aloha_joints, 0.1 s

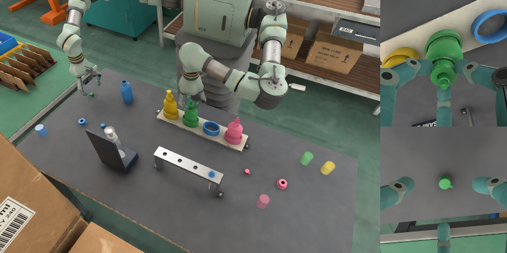R joints 102 72 -122 97 -112 81 -142, 433 -481 60, 0 0 -100, 79 -61 0, 77, tips 0 -47 147, 40 23 147, -40 23 147. L joints 80 20 -81 119 -138 124 152, 386 38 136, 0 1 -100, -13 99 1, 28, tips 0 24 147, 20 -12 147, -17 -9 147. Torso joints 411. Base. Camera 1011 325 861, -56 -26 -79, -43 90 1
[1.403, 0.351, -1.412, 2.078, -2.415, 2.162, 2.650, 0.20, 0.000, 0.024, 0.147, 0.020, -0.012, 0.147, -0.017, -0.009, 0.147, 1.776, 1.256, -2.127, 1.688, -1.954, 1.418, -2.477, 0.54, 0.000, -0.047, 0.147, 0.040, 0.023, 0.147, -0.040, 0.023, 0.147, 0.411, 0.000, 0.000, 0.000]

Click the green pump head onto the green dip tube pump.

[1.477, 0.361, -1.501, 2.076, -2.299, 2.018, 2.134, 0.07, 0.000, 0.012, 0.143, 0.005, -0.003, 0.141, -0.006, -0.004, 0.141, 1.776, 1.256, -2.127, 1.688, -1.954, 1.418, -2.477, 0.54, 0.000, -0.047, 0.147, 0.041, 0.023, 0.147, -0.041, 0.024, 0.147, 0.411, 0.000, 0.000, 0.000]
